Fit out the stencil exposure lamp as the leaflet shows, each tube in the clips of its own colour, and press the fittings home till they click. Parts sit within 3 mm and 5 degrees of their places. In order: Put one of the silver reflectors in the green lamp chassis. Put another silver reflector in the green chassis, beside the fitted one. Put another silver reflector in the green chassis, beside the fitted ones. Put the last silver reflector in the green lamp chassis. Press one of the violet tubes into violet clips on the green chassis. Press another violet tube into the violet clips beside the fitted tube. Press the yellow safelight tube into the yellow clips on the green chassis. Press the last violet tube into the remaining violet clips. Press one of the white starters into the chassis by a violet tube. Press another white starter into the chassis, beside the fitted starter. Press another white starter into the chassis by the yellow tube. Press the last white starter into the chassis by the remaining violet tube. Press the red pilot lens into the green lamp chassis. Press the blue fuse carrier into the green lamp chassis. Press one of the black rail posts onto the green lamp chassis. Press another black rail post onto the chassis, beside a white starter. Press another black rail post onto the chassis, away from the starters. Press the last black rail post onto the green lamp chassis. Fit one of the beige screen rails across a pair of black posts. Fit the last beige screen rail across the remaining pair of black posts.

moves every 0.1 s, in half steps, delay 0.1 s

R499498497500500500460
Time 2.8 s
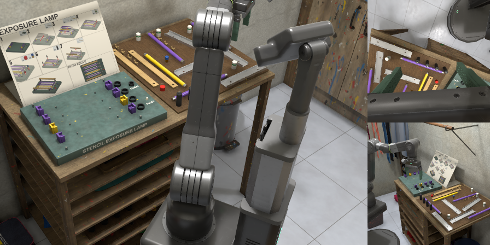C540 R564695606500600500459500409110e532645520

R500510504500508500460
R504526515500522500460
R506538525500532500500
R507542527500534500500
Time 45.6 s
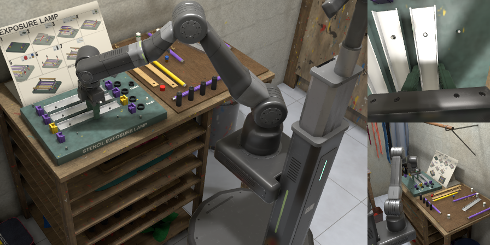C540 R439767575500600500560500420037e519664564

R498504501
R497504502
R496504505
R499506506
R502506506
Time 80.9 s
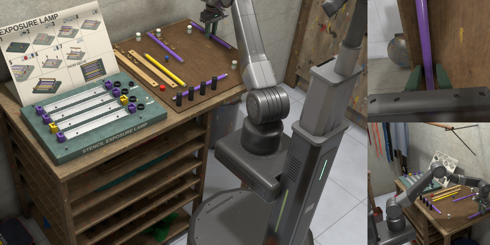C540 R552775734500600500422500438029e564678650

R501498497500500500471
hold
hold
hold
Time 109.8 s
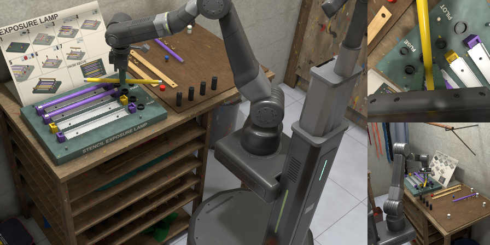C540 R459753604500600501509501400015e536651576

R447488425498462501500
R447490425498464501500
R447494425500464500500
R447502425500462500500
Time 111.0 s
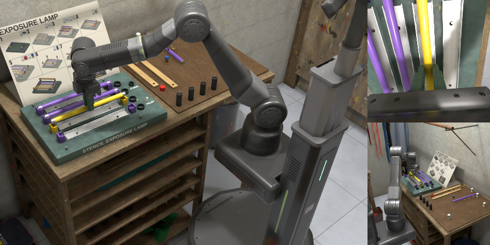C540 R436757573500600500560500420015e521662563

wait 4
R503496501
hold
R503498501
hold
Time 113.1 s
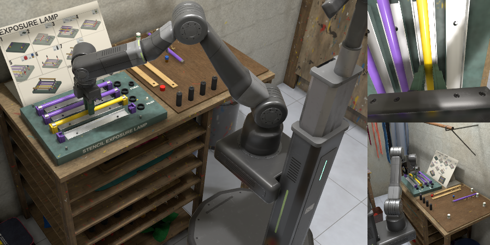C540 R436763573500600501560501420015e519664563

hold
R503516501
R503502501
R503496501
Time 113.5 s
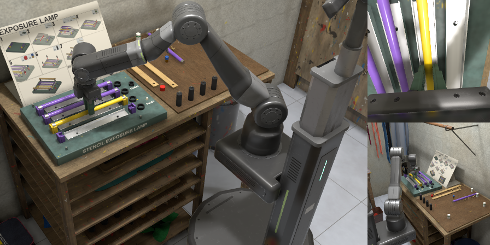C540 R436763573500600501560501420015e519664563

R503494501
hold
hold
R503494501499500498512
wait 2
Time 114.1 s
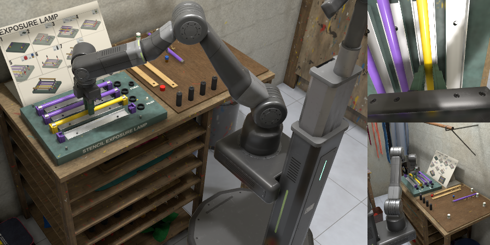C540 R436762573500600501560501420021e519664563

hold
hold
R502500499
hold
hold
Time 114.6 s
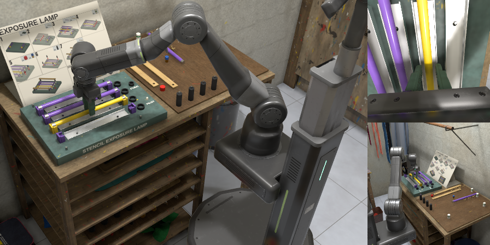C540 R436762573501600501560500420027e519664563

R506474505501502502500
R514454517501506502500
R533458545498516501500
R551476572498528501493
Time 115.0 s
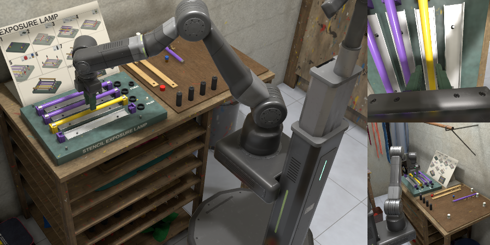C540 R439755578500600501555501416027e524660566

R558490586500536500500
R560500588500536500500
R560506588500536500500
R561506589500536500500
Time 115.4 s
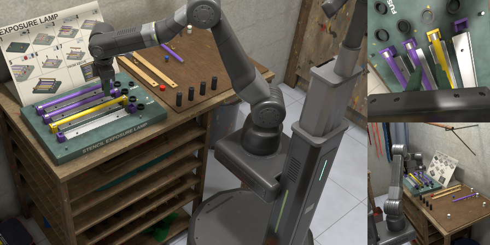C540 R452755597499600500530500405020e531654574

R561504589502536499500
R560506588502534499500
R561506587500534500500
R560506588500536500500
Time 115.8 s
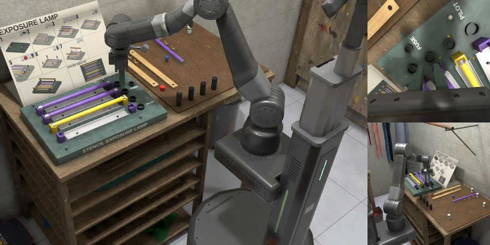C540 R466757619500600500500500400020e537651582

R560504588500536500500
R560506588500536500500
R560506588500536500500
R560506588502536499500
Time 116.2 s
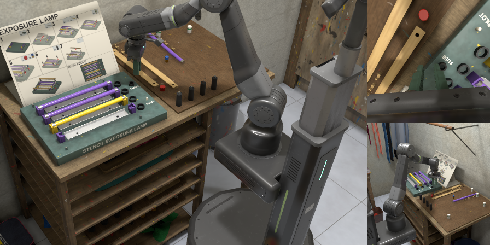C540 R477758636500600500476500403020e541650591

R561506587502534499500
R561506587500534500500
R560506588500536500500
R560506588502536499500
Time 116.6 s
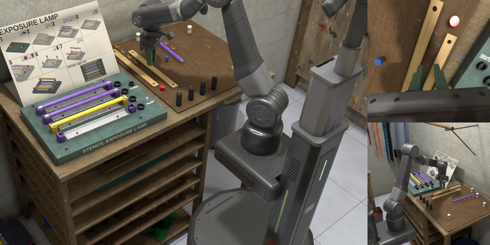C540 R490760655500600499451499413020e545651600

R560506588502536499500
R560506588501536502500
R560506588501534502500
R557506584500534500500
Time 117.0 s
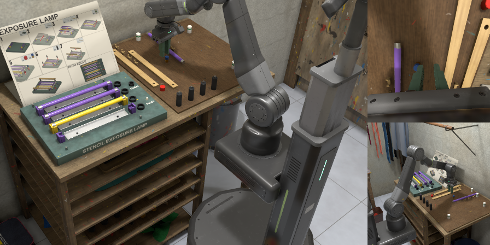C540 R503762675499600500430499429020e548654610

R549504573502530499500
R539504558502524499500
R523500530
R508500509500504500500
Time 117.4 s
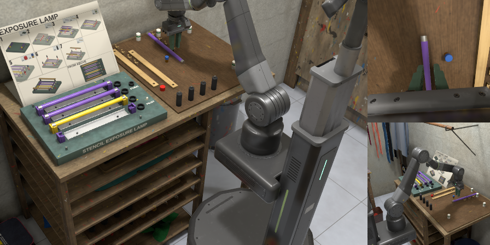C540 R511763687500600500418500442020e550657618

hold
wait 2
R501498497
R499498496
hold
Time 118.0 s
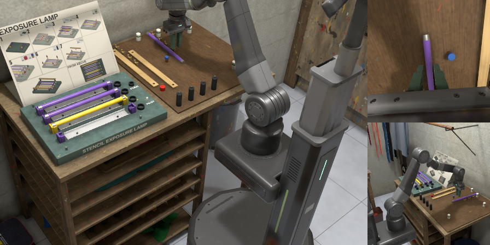C540 R511763687500600500418500442020e550657618

hold
hold
R486508522
R467516547
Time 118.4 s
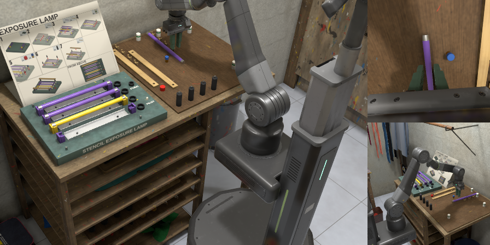C540 R509764691500600500418500442020e549658619

R451524567
R450530573
R468542549
R488548518
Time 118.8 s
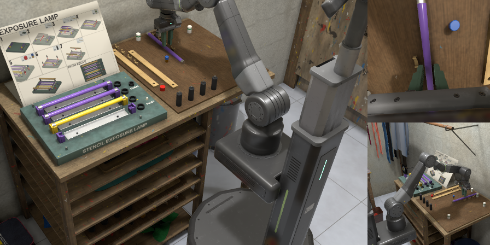C540 R500771703500600499418500442020e540671630

R498530501
hold
hold
R501498497500500500480
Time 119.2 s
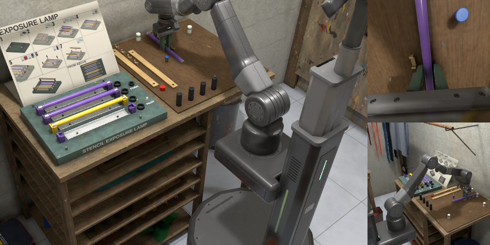C540 R500775703500600500418500442020e539672631

hold
hold
hold
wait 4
R499472496
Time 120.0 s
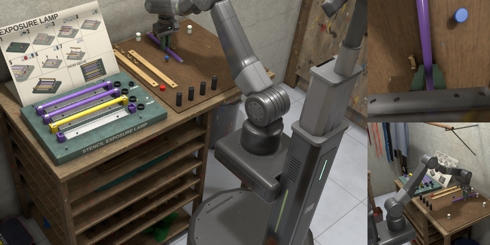C540 R500775703500600500418500442015e539672631

R499446488500498500500
R495428465502486499500
R490426439500474500500
R485438418500470500500
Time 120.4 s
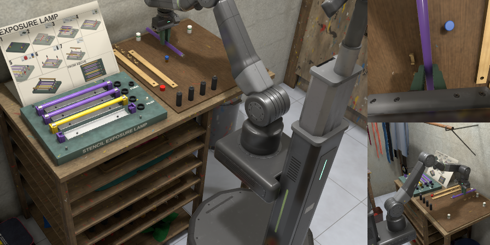C540 R498759693500600500426500432015e542664623

R482458406500468500500
R482474399500468500500
R482482396500470500500
R482490396499470498500
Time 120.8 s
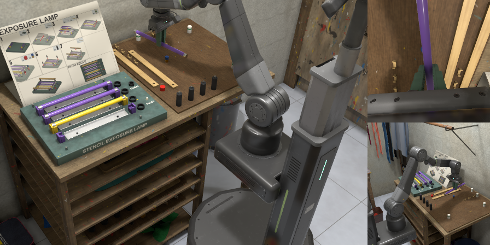C540 R494755674500600501442501419015e546654608

R481494397497468499500
R480496395498468501500
R480498395500470500500
R478498396500470500500
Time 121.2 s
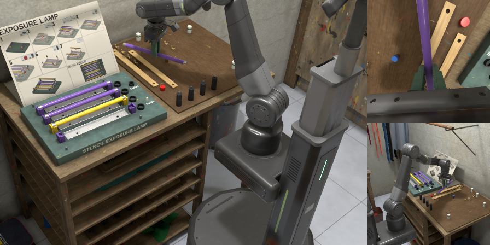C540 R489754649500600501466501406015e548649596

R474500397498468501500
R472498398498468501500
R470498399500470500500
R466498400500470500500
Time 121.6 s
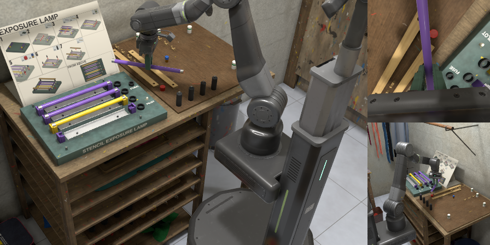C540 R483754629500600501486501401015e549646586

R464500401497468499500
R463500402497468499500
R459498404498470501500
R455498405500470500500
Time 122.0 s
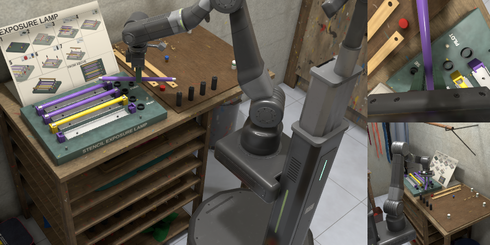C540 R474754608500600500510500400015e546646578

R451498407500468500500
R448500409498468501500
R445500412498470501500
R443500413498470501500
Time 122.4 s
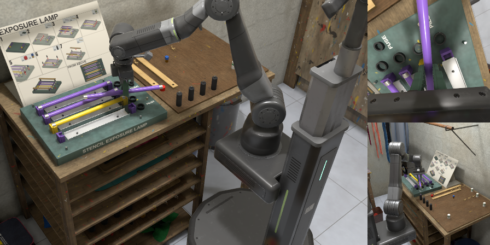C540 R463754588501600501533500406015e540649570

R443500413498468501500
R443502413498468501500
R445506416500472500500
R458514434500478500500
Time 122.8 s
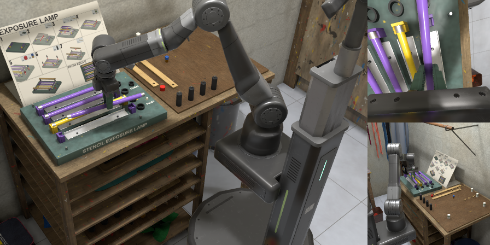C540 R449756567501600501556500417015e532654562

R471518454498484501500
R487512477
hold
hold
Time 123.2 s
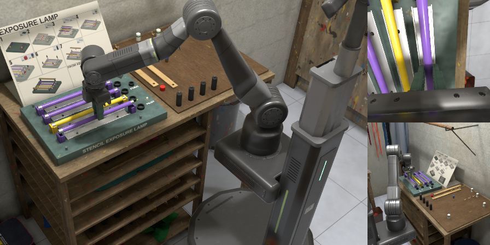C540 R446758562501600500560500420015e528657559

hold
R500498500
hold
R500500500499500503500
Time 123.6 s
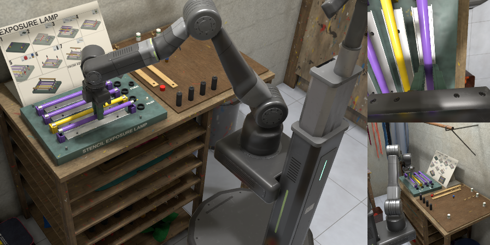C540 R445758562500600500560500420015e528657559

R498502501498500504500
R498504504498500504500
R499508503
R504508502
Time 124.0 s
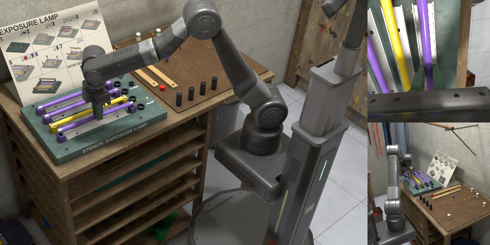C540 R445760563498600499560500420015e528657559

R507504503
R505504504
R504510502502500496500
R502516499
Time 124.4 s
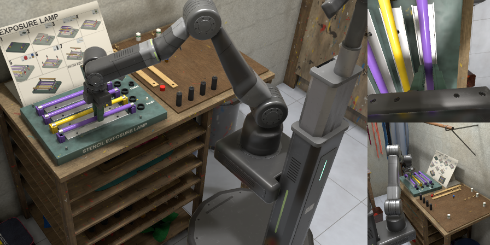C540 R445762563500600500560500420015e527658559

R502520499
R500518500
R500518500
R500520500
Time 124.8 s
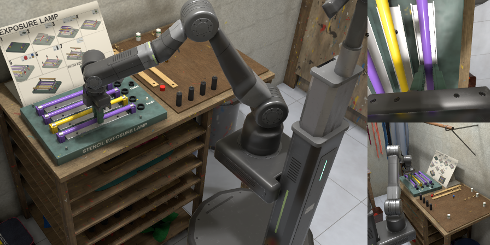C540 R445763563500600500560500420015e525659559

hold
R500514500
R500500500
R500494500
R500492500
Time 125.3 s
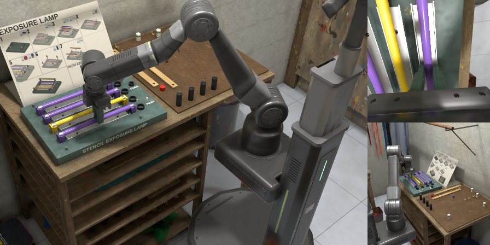C540 R445763563500600500560500420015e526659559

hold
hold
R503498501
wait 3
R503498501500500500512
hold
hold
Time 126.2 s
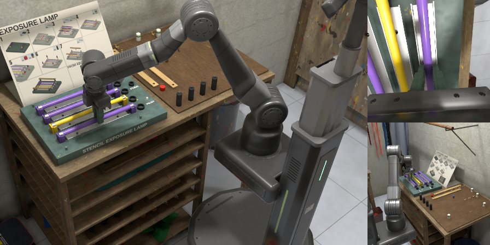C540 R445763563500600500560500420016e526658559

hold
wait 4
R504498502
hold
hold
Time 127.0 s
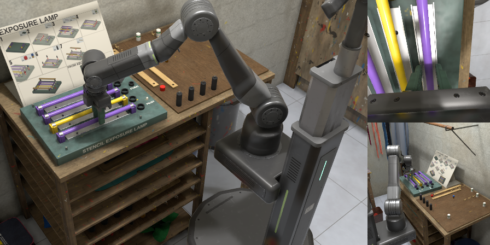C540 R446763563500600500560500420027e526658559

hold
R503472505500500500507
R507448514500502500500
R521450546501510502500
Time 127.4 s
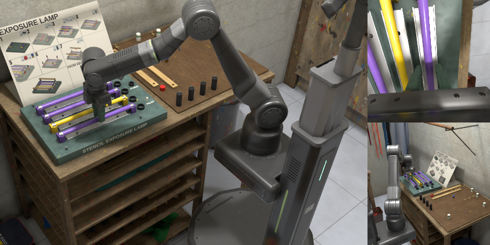C540 R446757565500600500559500419027e529656560

R537470579500520500500
R545486595500524500500
R547496598500524500500
R546500597500524500500
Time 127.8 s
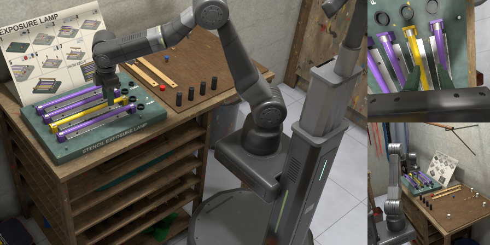C540 R455753584500600500545500411034e535651568

R545502598500524500500
R545502598502524499500
R547502598502524499500
R547502598500524500500
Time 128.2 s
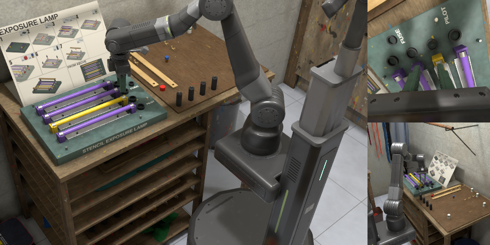C540 R464754605500600500528500404034e540649577

R546502597500524500500
R546502597502524499500
R546502597503524501500
R546502597501524502500
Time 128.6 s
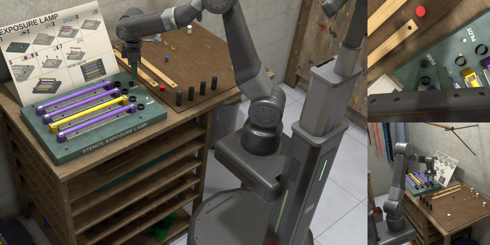C540 R475755629500600500508500400034e543649586

R546502597500524500500
R546502597502524499500
R546502597502524499500
R546502597500524500500
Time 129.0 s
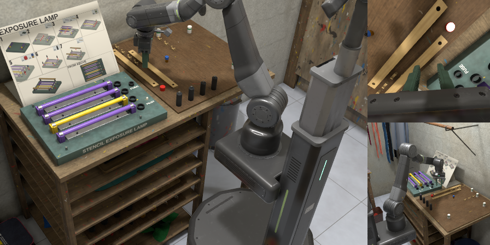C540 R485756651500600500489500401034e544650596

R546502597500524500500
R546502597502524499500
R546502597503524501500
R546502597503524501500
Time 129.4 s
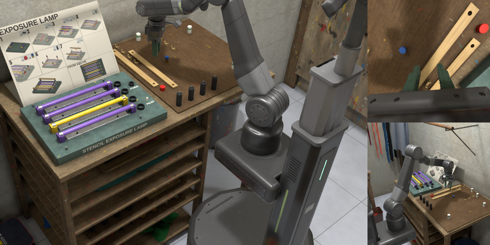C540 R495757672500600500471500404034e545653607

R546502597500524500500
R545502595500524500500
R545502595502524499500
R545502595502524499500
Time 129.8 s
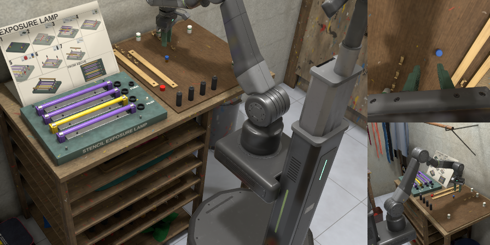C540 R505757693500600500454500411034e547659619

R546504597500524500500
R546502597501524502500
R544502596503524501500
R544502596502524499500
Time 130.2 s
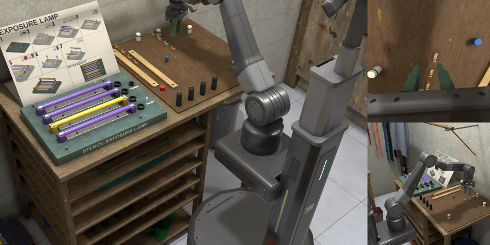C540 R513758712500600500440500420034e548667632

R545504595500524500500
R545504595500524500500
R544502593502522499500
R538502581503520501500
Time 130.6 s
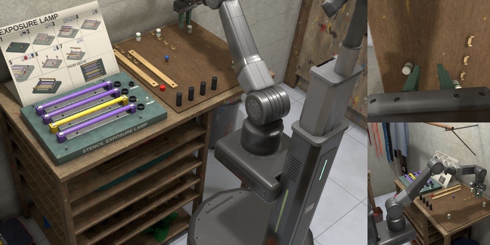C540 R523759734500600500427500431034e550681647

R530500562501516502500
R517498532
R506500508502502499500
hold
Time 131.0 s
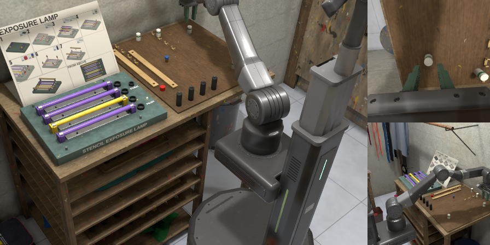C540 R527760742500600500422500437034e551689653

hold
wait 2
R498498497
hold
hold
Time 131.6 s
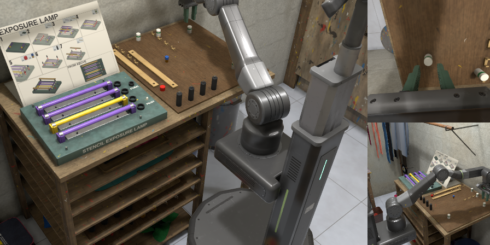C540 R527759742500600500422500437034e551689653

hold
R501522497
R502546496500502500500
R502552496
R503540498
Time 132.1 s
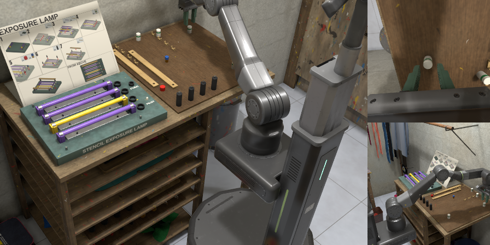C540 R527766742500600500422500438034e551690654

R501522497
hold
hold
R501498497500500500466
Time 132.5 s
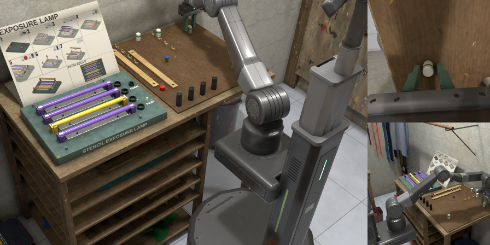C540 R527770742500600500422500438034e551691654

hold
hold
hold
hold
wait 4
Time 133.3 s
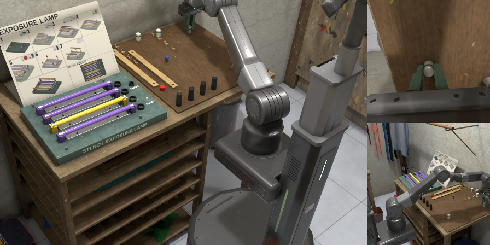C540 R527770742500600500422500438020e551691654

hold
R492482484
R480468463
R463468435
R453480416
R444486407
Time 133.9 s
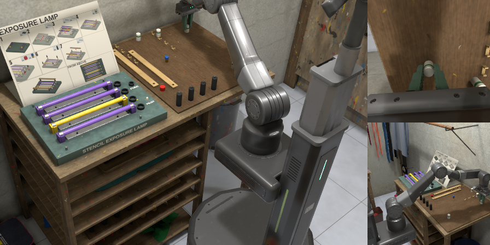C540 R520765730500600500422500438020e549680645

R445488405
R446490406
R446490406
R446490406
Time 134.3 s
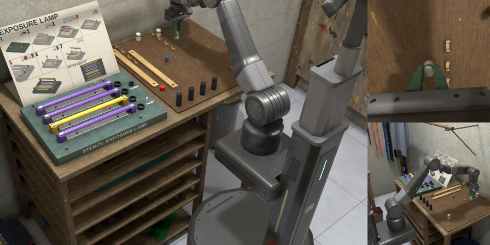C540 R507763709500600501422501438020e545669632

R446488406
R446488406
R446490406
R446490406
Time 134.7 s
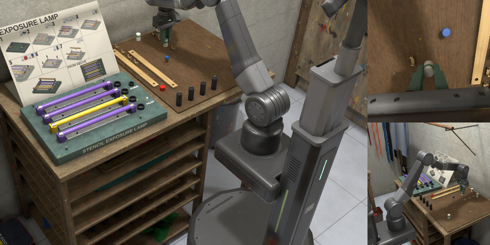C540 R497762691500600501422501438020e542662619

R446490406
R446488406
R447490408
R447490408
